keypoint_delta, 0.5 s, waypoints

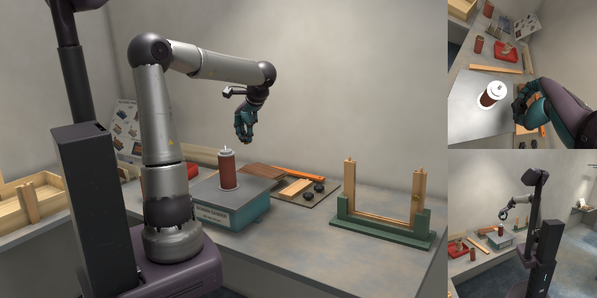R 39 355 1173, 0 100 0, -39 0 92, 30, tips 15 23 124, 24 70 125, 7 67 126, -10 42 56, -22 42 51. Base. Camera 1427, -3 32 95, 100 9 0

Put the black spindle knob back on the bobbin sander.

R432489501499501517498501482t500514497i499496499m499489496r500500500l500500500 B500500500
